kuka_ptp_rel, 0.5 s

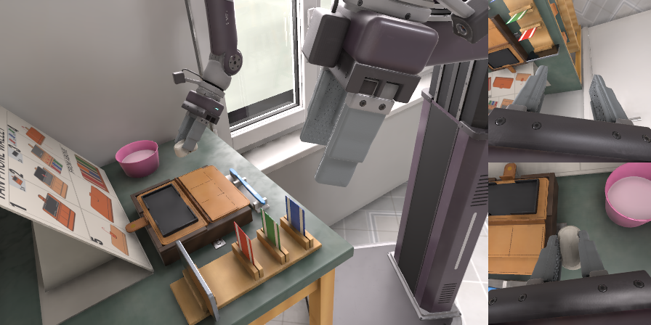R joints -13 63 26 88 155 42 1, 524 -16 92, 56 42 -71, 61 -79 1, 27. L joints 58 -4 44 106 -144 -28 91, 293 441 323, 33 0 -94, 0 100 0, 59. Torso joints 859. Base. Camera 359 706 499, 3 -83 -56, -99 4 -12

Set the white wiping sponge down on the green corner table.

R: PTP_REL {A1 11.94, A2 5.78, A3 -1.35, A4 -6.06, A5 -7.24, A6 -1.08, A7 2.62}
R: GRIP(26.0)
L: PTP_REL {A1 0.08, A2 0.03, A3 0.02, A4 -0.05, A5 0.03, A6 -0.04, A7 -0.09}
